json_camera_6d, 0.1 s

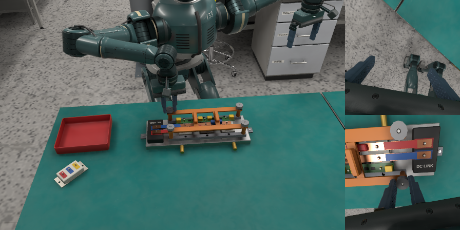R -10 -24 1058, 4 74 67, -98 17 -12, 25. L 504 -291 1164, 3 74 67, -88 33 -33, 110. Base. Camera 780, -4 -74 -67
{"right": {"position": [-0.010, -0.024, 1.058], "rotation": [0.205, 0.647, -0.734, -0.978, 0.169, -0.123], "gripper": 0.025}, "left": {"position": [0.504, -0.291, 1.164], "rotation": [0.467, 0.579, -0.668, -0.884, 0.335, -0.328], "gripper": 0.110}, "base": [0.000, 0.000, 0.000]}

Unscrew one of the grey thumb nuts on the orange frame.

{"right": {"position": [-0.010, -0.026, 1.057], "rotation": [0.686, 0.464, -0.561, -0.727, 0.483, -0.488], "gripper": 0.019}, "left": {"position": [0.504, -0.291, 1.164], "rotation": [0.467, 0.579, -0.669, -0.884, 0.334, -0.328], "gripper": 0.110}, "base": [0.000, 0.000, 0.000]}
